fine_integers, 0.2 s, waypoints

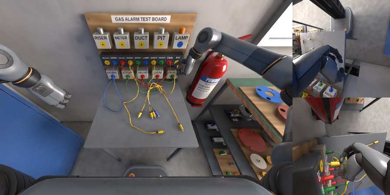R 650 -181 929, 50 66 -56, -48 -32 -82, 0, tips 16 36 107, 24 51 109, 6 44 70, -13 41 62. L 408 372 955, 62 30 -73, 44 63 64, 6, tips 18 -30 108, 25 -62 109, 6 -44 75, -13 -40 67. Base. Head 0 50. Camera 128 0 1281, 65 0 -76, 0 -100 0
64963,-18075,92905,-19815,8869,-2575,0,1637,3623,10745,2426,5091,10910,560,4422,6954,-1327,4097,6195,40831,37214,95472,9014,23624,7387,625,1775,-3032,10794,2535,-6231,10898,560,-4383,7470,-1308,-3993,6651,0,0,0,-13,8685

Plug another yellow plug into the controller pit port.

64856,-18121,92928,-19775,8893,-2618,40,1788,4057,10567,2431,4653,10636,560,4422,6921,-1333,4050,6244,40767,37219,95520,9013,23620,7385,669,1762,-2963,10826,2546,-6249,10903,560,-4374,7399,-1342,-3972,6581,17,0,2,-20,8685
